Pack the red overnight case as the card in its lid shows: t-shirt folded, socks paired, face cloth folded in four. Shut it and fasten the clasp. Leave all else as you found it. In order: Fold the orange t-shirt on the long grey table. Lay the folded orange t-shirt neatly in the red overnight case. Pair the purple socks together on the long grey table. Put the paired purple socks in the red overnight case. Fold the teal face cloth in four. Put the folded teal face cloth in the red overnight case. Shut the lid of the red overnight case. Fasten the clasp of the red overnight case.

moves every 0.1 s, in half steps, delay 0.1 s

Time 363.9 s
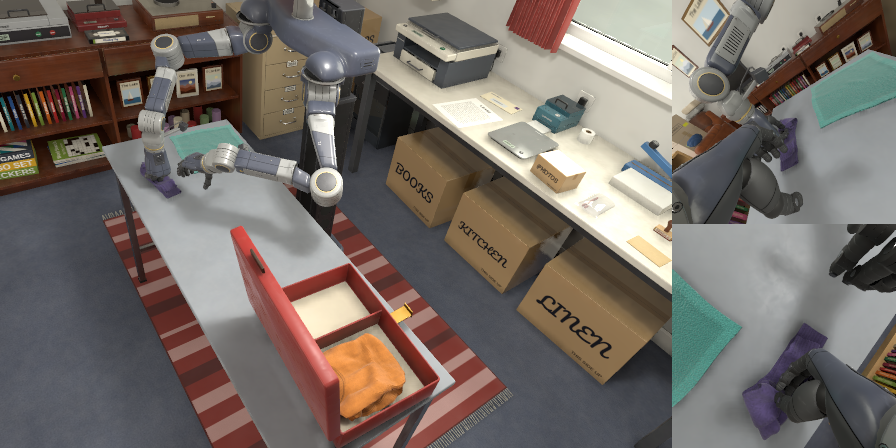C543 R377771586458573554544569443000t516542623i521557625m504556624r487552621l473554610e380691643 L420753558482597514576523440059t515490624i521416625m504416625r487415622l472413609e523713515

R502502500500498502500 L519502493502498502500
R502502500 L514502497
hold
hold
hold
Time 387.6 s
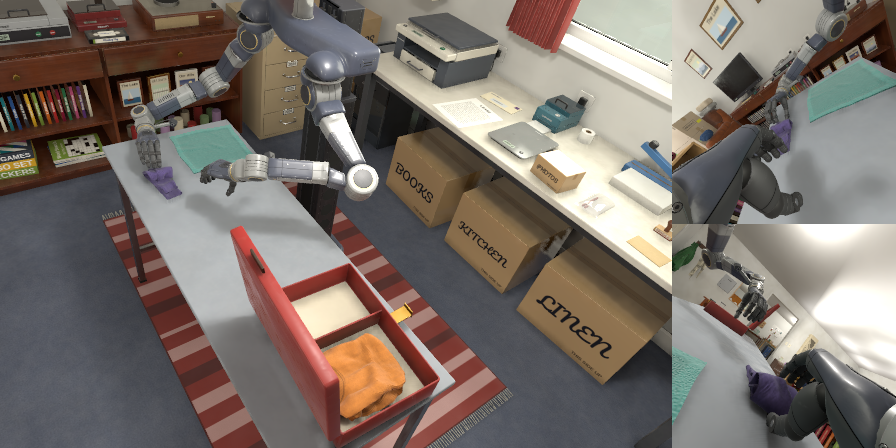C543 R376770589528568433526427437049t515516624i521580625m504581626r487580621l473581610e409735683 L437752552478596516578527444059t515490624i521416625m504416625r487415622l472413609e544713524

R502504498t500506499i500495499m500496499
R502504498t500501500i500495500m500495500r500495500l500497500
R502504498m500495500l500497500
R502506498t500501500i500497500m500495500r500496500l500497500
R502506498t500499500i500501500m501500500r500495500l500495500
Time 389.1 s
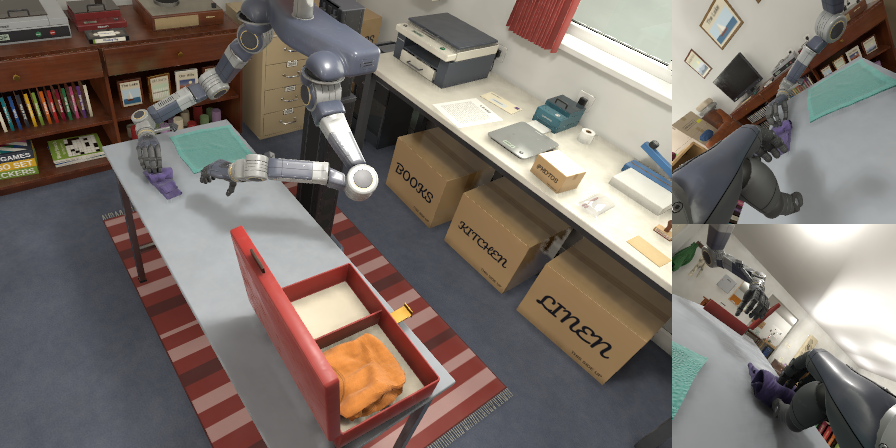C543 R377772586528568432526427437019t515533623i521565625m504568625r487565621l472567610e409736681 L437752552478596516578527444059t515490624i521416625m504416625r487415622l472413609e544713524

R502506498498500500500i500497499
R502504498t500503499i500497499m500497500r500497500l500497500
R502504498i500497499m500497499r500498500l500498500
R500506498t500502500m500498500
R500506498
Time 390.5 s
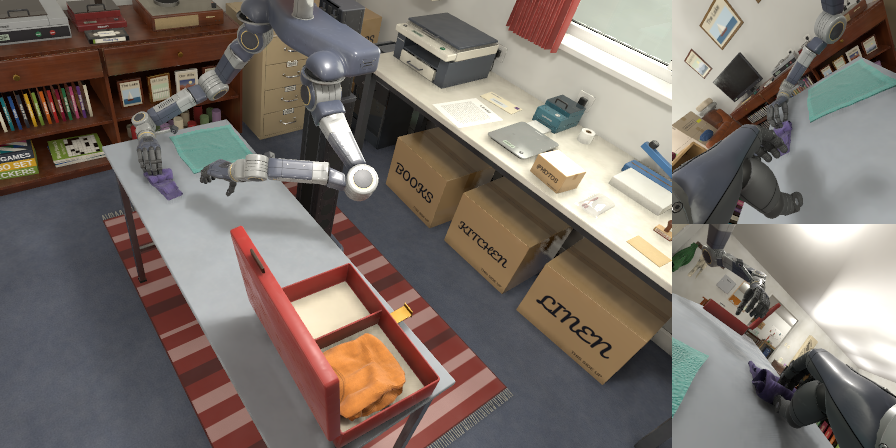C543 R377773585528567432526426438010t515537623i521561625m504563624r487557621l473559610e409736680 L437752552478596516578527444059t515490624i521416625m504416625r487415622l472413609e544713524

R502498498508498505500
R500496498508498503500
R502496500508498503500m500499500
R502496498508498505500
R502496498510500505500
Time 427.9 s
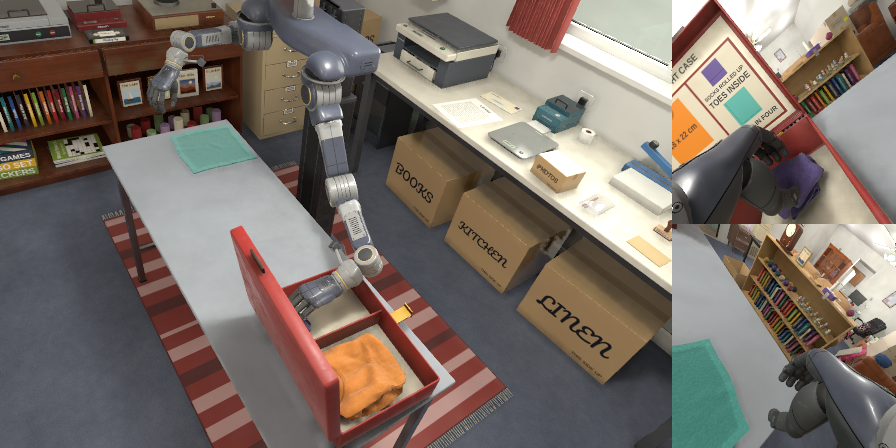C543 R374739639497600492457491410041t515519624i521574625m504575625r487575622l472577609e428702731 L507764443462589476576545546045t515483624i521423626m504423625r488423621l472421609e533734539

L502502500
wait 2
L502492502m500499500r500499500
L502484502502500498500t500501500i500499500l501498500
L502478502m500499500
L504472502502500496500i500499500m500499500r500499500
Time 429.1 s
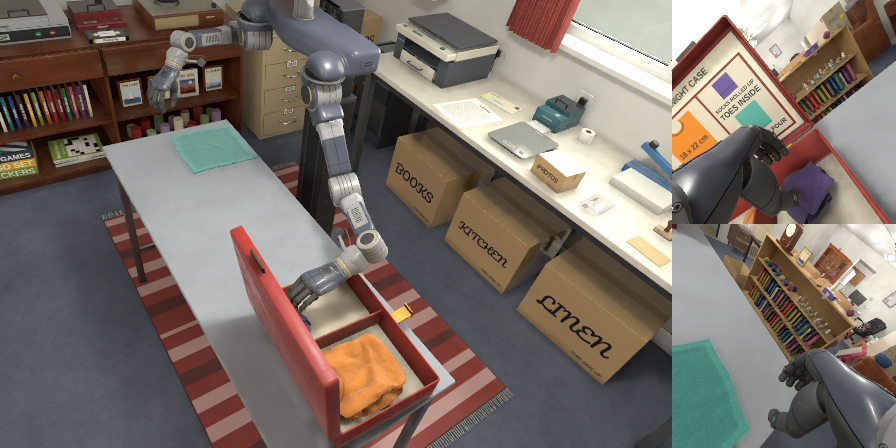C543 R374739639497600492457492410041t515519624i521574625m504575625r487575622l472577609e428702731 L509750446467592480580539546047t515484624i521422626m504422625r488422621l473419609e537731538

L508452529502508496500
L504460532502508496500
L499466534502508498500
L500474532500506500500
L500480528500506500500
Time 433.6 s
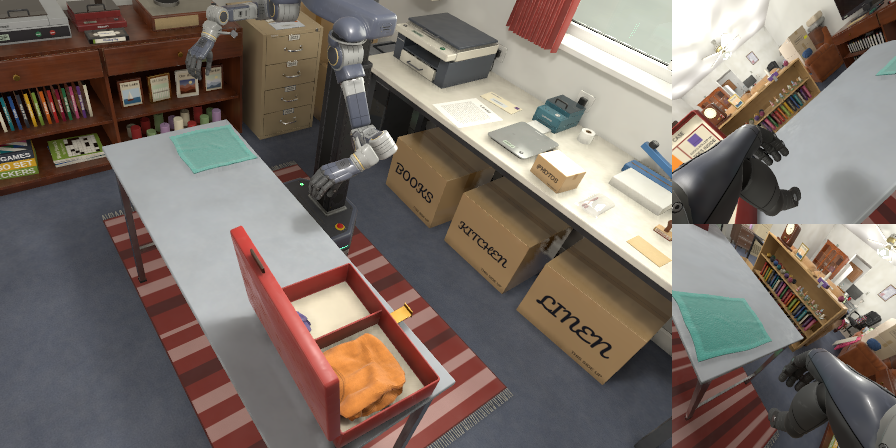C543 R392740707498600493455492411040t515520624i521574625m504575625r487574622l473577609e441702802 L516735538472595488587530538046t515484624i521422626m504423625r488422621l473420609e554736615

R497504482 L452504527502504498500l500501500
R495504480502502498500 L448504530502504496500t500499500m500501500
R496504476502502498500r500499500l500499500 L443504534502502496500i500501500r500501500l500501500
R494504473500504498500t500501500 L439506536502502496500t500495500i500503500m500502500
R494504471 L433506539504504496500t500499500i500502500m500501500r500502500l500501500e488506505
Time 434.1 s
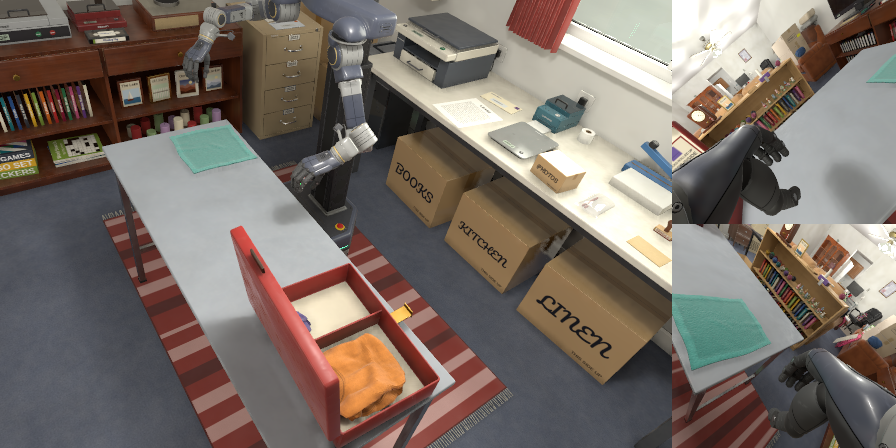C543 R390740700499600494453494412039t515520624i521573625m504574625r487574622l473576609e433703798 L500737546475597491589526537043t515482624i521424626m504424625r488423621l473421609e548739618

R494504469500504500500t500505500i500498500m500499500 L429508541504504494500t500496500i500503500m500502500r500501500
R494506467502504498500t500499500i500501500m499500500 L427508543502504494500t500499500i500501500m500501500r500501500l500502500
R493506463t500504500i500498500m500498500 L422508546502504494500t500501500i500500499r500501500
R491506459500504498500t500499500i500499500m500499500r500499500l500499500 L418510548504504494500t500501500i500499500
R491508457500504498500i500499500e456496465 L416510550504504494500r500501500
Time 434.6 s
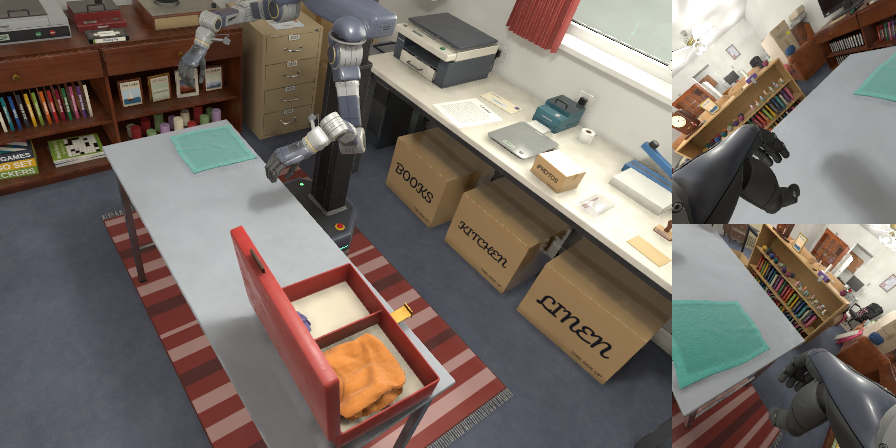C543 R388741690501600495450496413034t515523624i521572625m504572625r487573622l473576609e423704790 L479739558481598496592519534040t515481624i521426625m504425625r488425621l473423609e543741620

R491508455502504498500t500499500e453492460 L416512550505504492500r500501500l500501500
R489508453502504496500e453494454 L414512552505504492500t500495500i500503500m500502500
R490510449502506496500t500501500l500499500e454496448 L412512554505504492500t500499500i500501500m500501500r500501500l500501500
R490514447502506496500m500499500 L414516556507502490500t500496500i500503500m500501500r500501500
R490516445502504496500m500499500r500499500 L414518556507502490500t500499500i500501500r500501500l500501500
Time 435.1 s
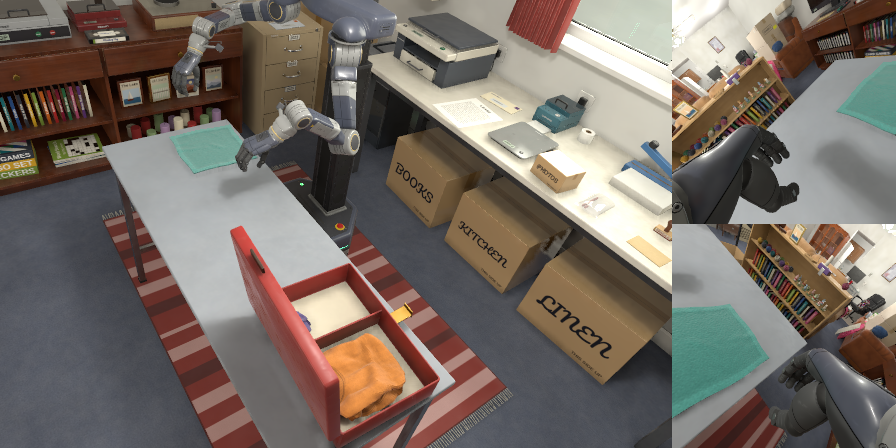C543 R385744676505600497446500416035t515522624i521572625m504572625r487573622l473574609e411703777 L455742573489599502594509532037t515479624i521427626m504427625r488426621l473424609e535741615

R488518443502504496500i500499500 L416518554505502492500t500501500m500501500r500501500e462482467
R488520445502504496500i500500501l500499500 L418520552505502492500t500501500r500501500l500501500
R490520447502504496500i500499500 L422522548505502492500l500501500
R492520449502504496500 L426522547505502492500i500501500r500501500l500501500
R491522453502504496500 L433524543505502492500m500501500
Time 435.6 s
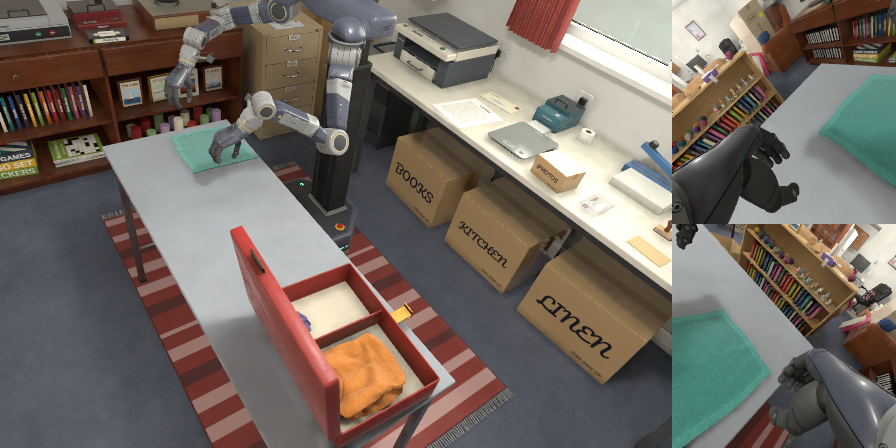C543 R382749661509600500443505418034t515523624i521571625m504571625r487572621l473573609e403704761 L432747587498600507595500530036t515479624i521428626m504427625r488427621l472425609e523736608

R491522457502504496500r500499500 L439524538504502494500t500499500m500501500r500501500l500501500
R493522461502504498500t500501500m500499500 L443522534504502494500
R495522466502504498500e489494459 L450522530502502494500i500501500
R494522469e491494463 L456524527502502496500i500501500
R494522473502502498500 L460526523502500496500r500501500l500501500
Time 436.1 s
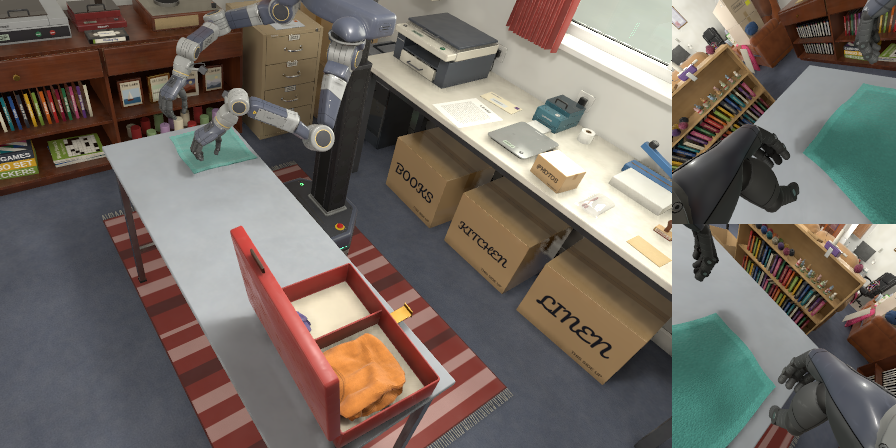C543 R379755651512599502441509420032t515523624i521571625m504570625r488571621l473573609e400704749 L417754595505599510596492528034t515478624i521429626m504428625r488428621l472426609e511732606

R496524476502502496500 L464526519502500496500m500501500
R496526478 L469526516502500498500
R497526482500502498500 L473528514502500498500
R497524484500502498500 L477528512502500498500t500499500
R497522486 L481526511502500498500
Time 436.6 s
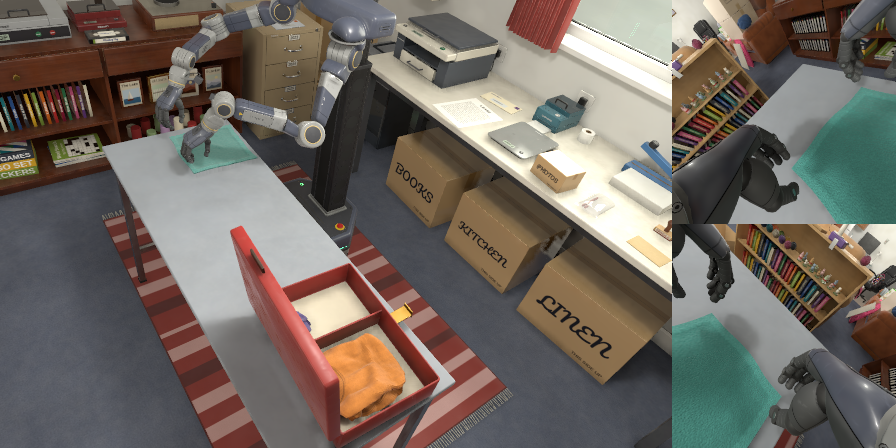C543 R378762645515599503440512421032t515523624i521571625m504570625r488571621l473573609e400706742 L408761600508599513595488528033t515478624i521430625m504429625r488429621l472427609e504730606

R499522488502500498500 L481524511502500498500
R499520490 L483522511500500498500
R499518490 L485520509500500498500
R500510494500502500500 L492512505
hold
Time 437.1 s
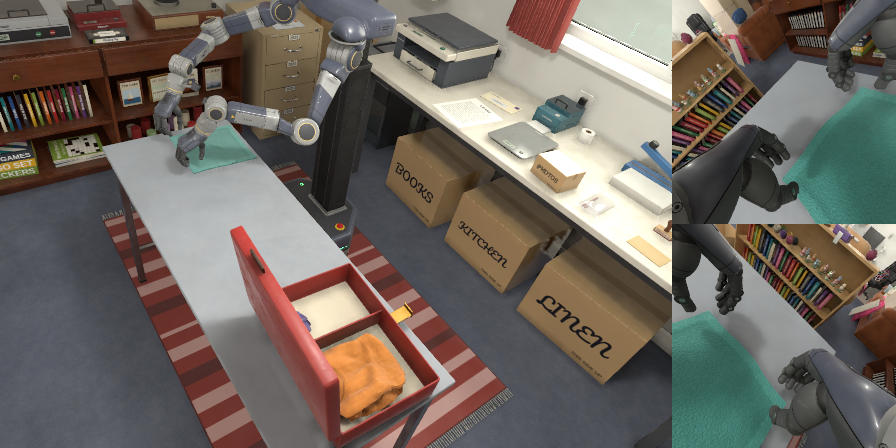C543 R377766642517598505440514422032t515523624i521571625m504570625r488571621l473573609e401708738 L404766602511598514595486528032t515477624i521430625m504429625r488429621l472427609e500729607

R502500500500500500500
hold
hold
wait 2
R500500502
hold
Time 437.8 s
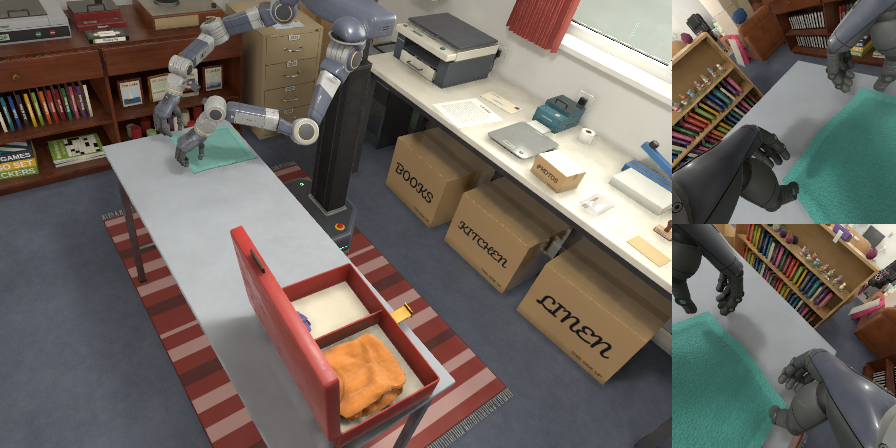C543 R377766642517598505440514422032t515523624i521571625m504570625r488571621l473573609e401708737 L404766602510598514595486528032t515477624i521430625m504429625r488429621l472427609e500729607

hold
hold
R502504502498500502500 L502506500500500502500
R502510502498500504500 L502510500498500504500
R500516502496500506500 L500514500498500506500e508502499
R500518500493500508500 L500518500495500508500
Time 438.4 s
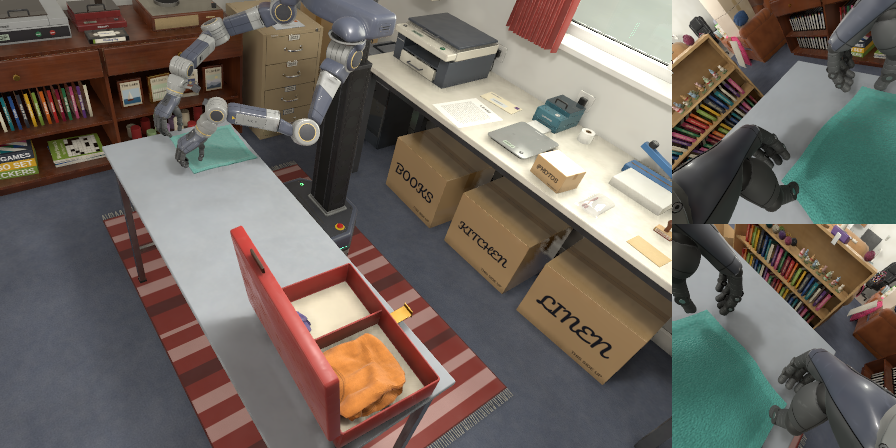C543 R377768642514599503439511421032t515523624i521571625m504570625r488571621l473573609e401709739 L403768602508599513596489527032t515477624i521430625m504429625r488429621l472427609e501730608

R500522502493500508500e505508510 L502524498495500510500
R502526502491500507500e505510510 L502526500495500512500
R502524500494500506500 L502524500
R504522500 L502520500
R502516500 L502516500
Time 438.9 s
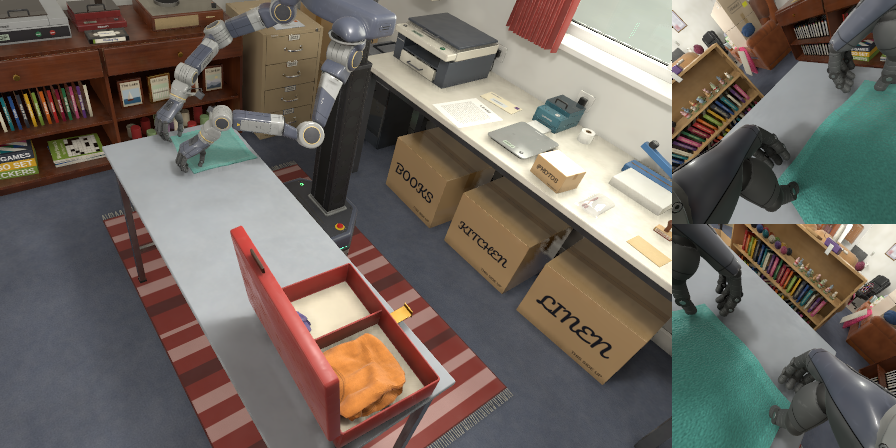C543 R377774642509600497439504421032t515523624i521571625m504570625r488571621l473573609e403713741 L403774601501600510596496528032t515477624i521430625m504429625r488429621l472427609e505734610

R502512502 L502512500
hold
L502506500
hold
hold
R502504502498500502500t500502500i500499500r500495500l500494500 L504506502500498504500t500498500i500502500r500506500l500506500
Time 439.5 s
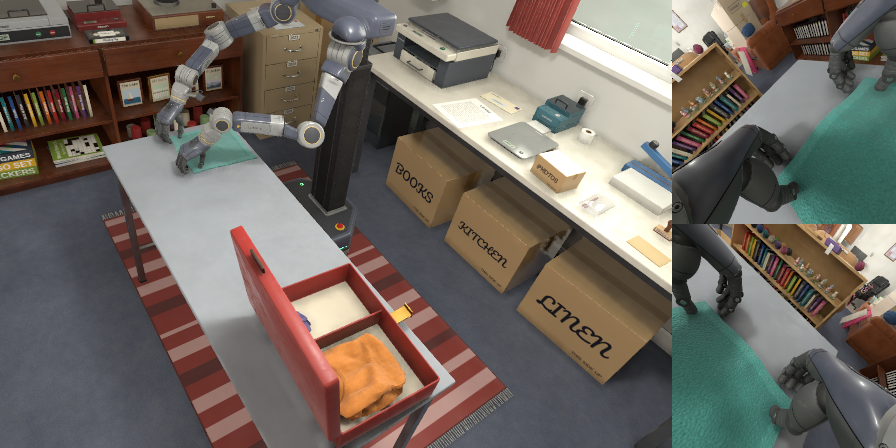C543 R377775642509600497439503421032t515524624i521571625m504570625r488571621l473573609e404713741 L403775601501600509596496528032t515477624i521430625m504430625r488429621l472427609e505734611

R504504504496500504500t500506499i500497500m500499500 L506504502498498506500t500493499i500504499m500501500
R506504506496500504500t501511498i500495499m500498499 L508504503498500506500t501488498i500506499m500502500
R506504506496500504500m500497499r500498500l500498500 L508506503498500506500i500505499r500503500l500503500
R504504504t501511497i500494498m500496499r500498500l500498500 L506506502t501488497i500506499m500504499
R504504504498502502500t500508498i500495499r500498500 L506504502t500491498i500505499m500504499r500503500l500503500
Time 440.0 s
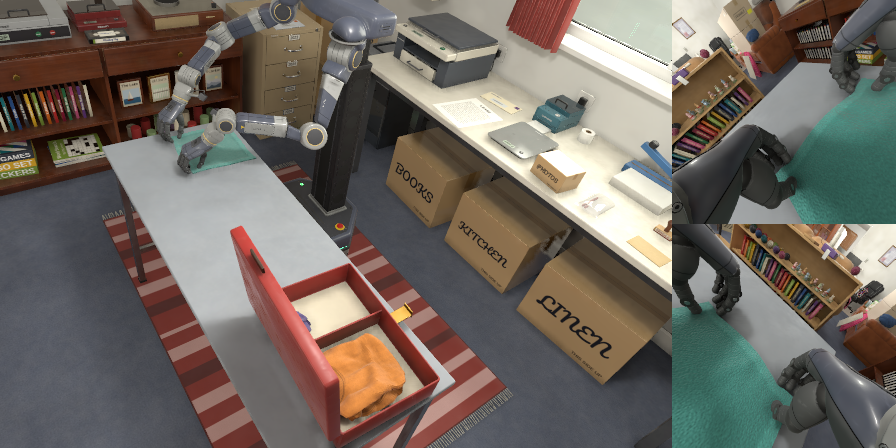C543 R377775643506600494439499421019t516533623i521566624m504568624r488566621l472567609e405715744 L404775602496600508596501529019t516468623i521436624m504432625r488435621l472433609e509736613

R504504504m500497500r500498500l500498500 L506504500i500505499m500504499
R504502504t500504499i500497500m500498500r500498500l500498500 L508502501t500496499m500503500r500503500l500503500
R504502504m500498500r500498500l500498500 L508502503t500497499i500503499m500503500r500503500l500503500
R506502504t500503500i500497500m500498500r500498500l500498500 L506502502t500497500i500503500
R506502506m500498500r500498500l500498500 L506502502t500498500m500502500
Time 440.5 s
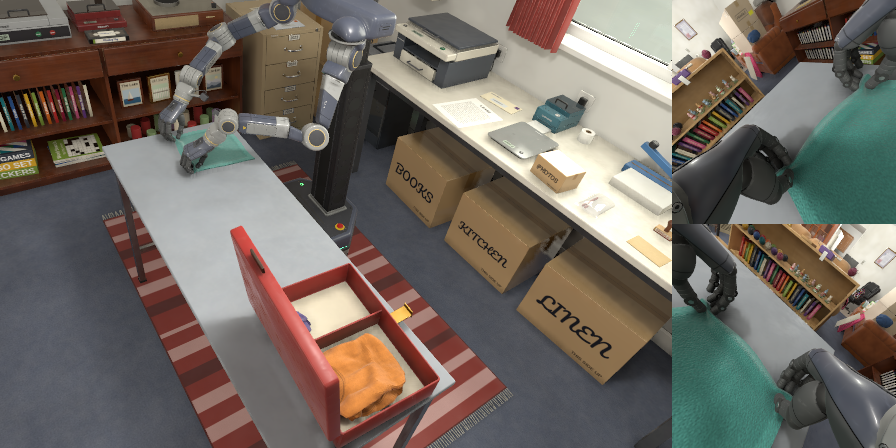C543 R378775643506600493438498421007t516540621i521561624m504564624r488562621l472564609e406716745 L405775602496600508596501529005t516459621i521441623m504437624r488439621l472438609e510737613

Rt500502500i500497500m500498500r500498500 L506502502t500498500i500503500m500502500r500502500l500502500
R504502504t500503500i500497500m500497500r500497500l500498500 L506502502t500497499i500504499m500503500r500502500l500502500
R504502504i500496499m500497500l500498500 L506502500t500496499r500503500l501503500
R504502504t500503499r500498500l500497500 L506502500i500505499
Rt500504499i499495499m500497500r500498500 Lm500502500
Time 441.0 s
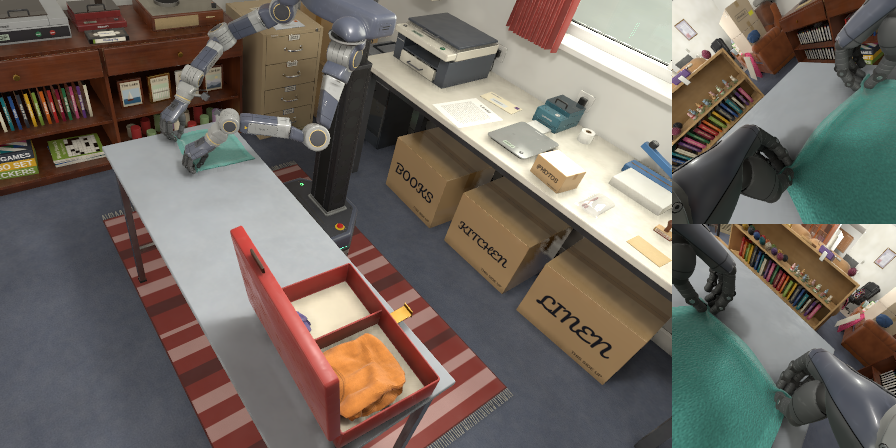C543 R379775644506600493438498421003t517543621i521560624m504560624r488559621l472561609e406716746 L407775602496600508596502529002t517458621i521442624m504440624r488443621l472441609e511738614

Rr500498500l500498500 Lt500496499r500501500l500501500
Lt500495499i499506499r500501500l500501500
Rt500505498i500494498m500498499r500498500l500498500 Li499506498m500502499r500502500l500502500
Rm500498499 Lt500494498
Li499507498m500503500r500502500l500502500
Rr500499500 Lt500494498m500502500
hold
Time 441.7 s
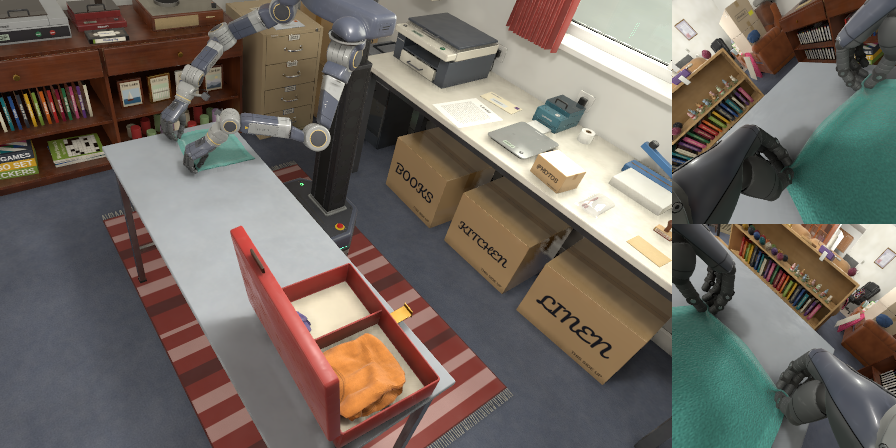C543 R379775645506600493438498421001t517543621i521559624m504558624r488555621l472557609e406716746 L407775603496600508596502529001t516458622i521442625m504442625r488446621l473444609e511738614

Lt500493498i500508498m500502499r500501500l500501500
Le493506514
Le492510521
Re502504498 Lt500492497m500503499r500501500l500501500
Re516524495 Li499508497
Re531542492 Le496502506
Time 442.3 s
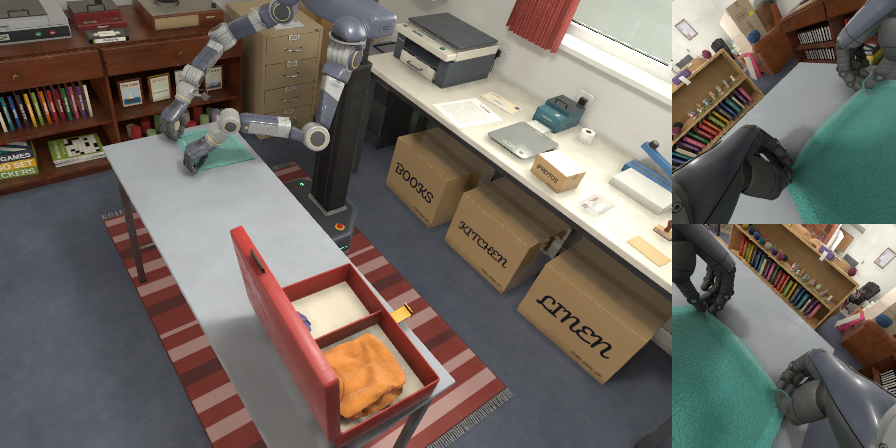C543 R379775645506600493438498421001t517543621i521559624m504558624r488555621l472557609e408719746 L407775603496600508596502529000t517458623i521443625m504443624r488447621l472445609e510739617

Re537548489
Re539546485
R500502500e540542481
Re538538479
Re536534479
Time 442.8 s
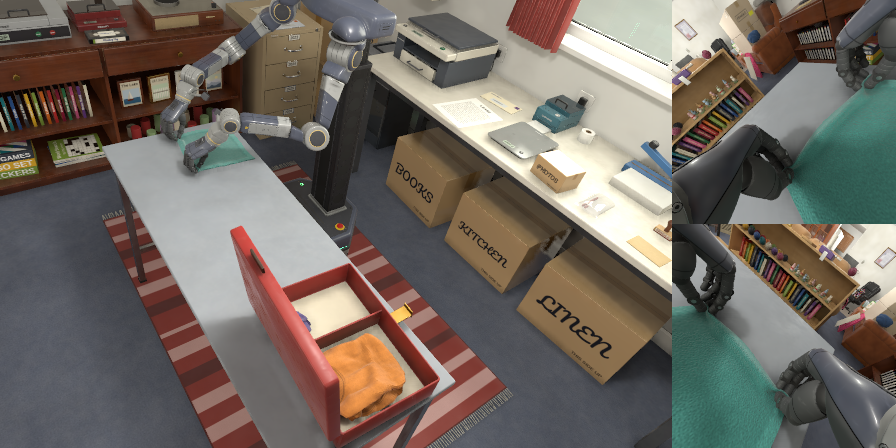C543 R379775644506600493438498421001t517543621i521559624m504558624r488555621l472557609e419732742 L407775603496600508596502529000t516458622i521443625m504444624r488448621l472446609e510740618

Re536530477
Re536526475
Re534524472
R502502502e530520476
R504498502e517510487 L506500502500500502500
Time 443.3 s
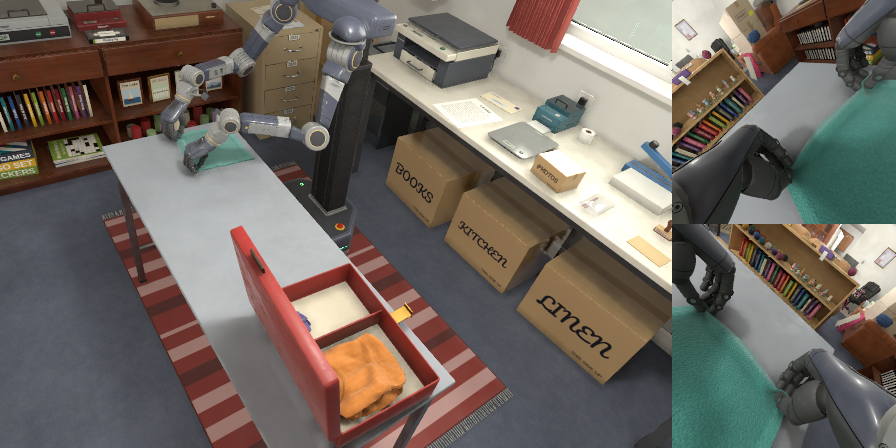C543 R379775645506600493438498421001t517543621i521559624m504558624r488555621l472557609e430739736 L407775603496600508596502529000t516458622i521443625m504444624r488448621l472446609e510740618

R506494504500500502500e506504496 L508496503e503506510
R506490504 L508494505498500502500
R508490507498500502500 L510490505498500502500
R508488507498500504500 L512488505498500502500
R510488505498498504500 L512488507498500502500
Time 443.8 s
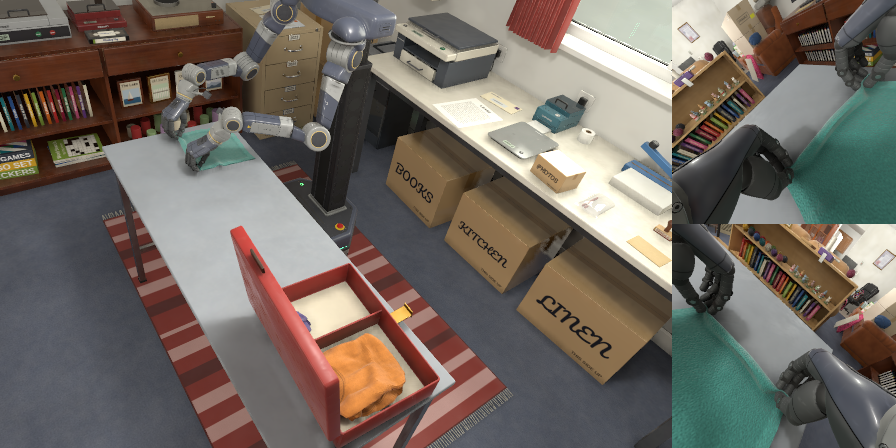C543 R380773646505600492438497421001t516543621i521559624m504558624r488555621l472557609e432741737 L408773603494600507596503529000t516458622i521443625m504444624r488448621l472446609e512742621

R512486507498498504500 L512486507498500504500
R511486509498500504500 L514484507498500504500
R513484509498502504500 L517484509498500504500
R515482509496500504500 L517482509498500506500
R519480513496500504500 L519480511498500506500t500492497
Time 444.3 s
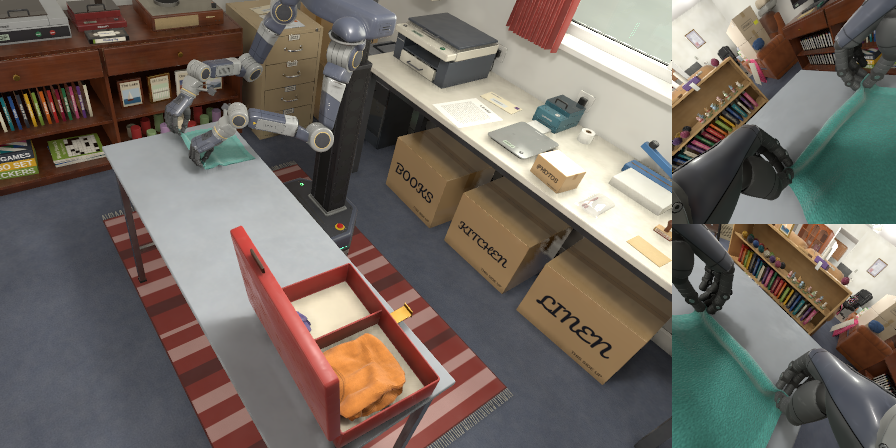C543 R383768647501599490439492421001t516543621i521559624m504558624r488555621l472557609e436743739 L412768605491599505596507529000t516458622i521443625m504445624r488448621l472446609e515744624

R521478516496502506500 L521478514496500506500
R523478516496502506500 L525478516495498508500
R525476516494502506500 L527476516497498508500
R527474518493502508500 L527476516495498508500
R529476520493502508500 L529476516495498508500
